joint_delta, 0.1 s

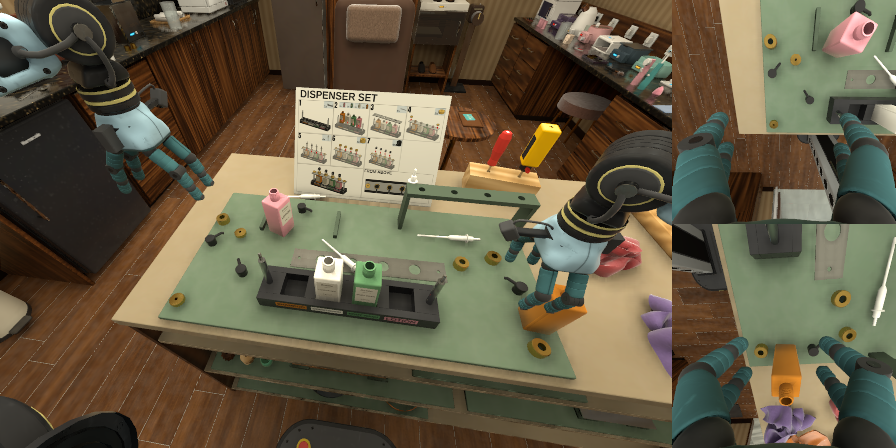R joints 120 71 -114 124 -82 91 -127, 392 -284 161, 0 -5 -100, 100 -5 1, 73, tips 19 -45 131, 19 44 131, -19 45 131, -19 -45 131. L joints 139 66 -123 101 -70 99 -60, 443 349 259, 0 0 -100, 0 -100 0, 112, tips 19 66 131, 19 -66 131, -19 -66 131, -19 66 131. Torso joints 698. Base. Camera 131 10 546, 66 9 -74, 13 -99 0

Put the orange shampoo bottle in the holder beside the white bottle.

R520580499466471558404501t500500500i500500500m500500500r500500500 L500499500500500500500500 B500500500
